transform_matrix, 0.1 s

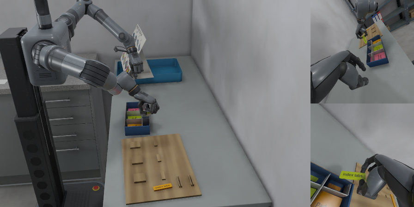R 520 -149 111, 3 -16 -99, 98 -21 7, 7, tips 17 29 107, 25 61 108, 6 44 63, -13 42 57. L 464 231 172, 4 -8 -100, -38 92 -8, 10, tips 17 -28 124, 25 -65 125, 6 -44 75, -13 -40 67. Base. Camera 454 -1511 909, 6 88 -47, 100 -9 -3
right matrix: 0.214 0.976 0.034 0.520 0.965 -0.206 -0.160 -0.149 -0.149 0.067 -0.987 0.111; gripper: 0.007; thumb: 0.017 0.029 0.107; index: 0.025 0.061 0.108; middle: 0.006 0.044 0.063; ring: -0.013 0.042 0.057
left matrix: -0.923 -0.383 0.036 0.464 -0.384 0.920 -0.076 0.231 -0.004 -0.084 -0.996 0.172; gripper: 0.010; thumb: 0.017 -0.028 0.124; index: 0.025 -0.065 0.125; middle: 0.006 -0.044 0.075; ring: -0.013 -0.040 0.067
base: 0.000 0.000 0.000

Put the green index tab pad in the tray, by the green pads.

right matrix: 0.223 0.974 0.033 0.515 0.934 -0.204 -0.294 -0.099 -0.280 0.097 -0.955 0.112; gripper: 0.000; thumb: 0.018 0.033 0.106; index: 0.024 0.055 0.106; middle: 0.006 0.044 0.064; ring: -0.013 0.041 0.057
left matrix: -0.923 -0.383 0.036 0.464 -0.384 0.920 -0.077 0.232 -0.003 -0.085 -0.996 0.171; index: 0.025 -0.064 0.125; middle: 0.006 -0.044 0.076; ring: -0.013 -0.041 0.067
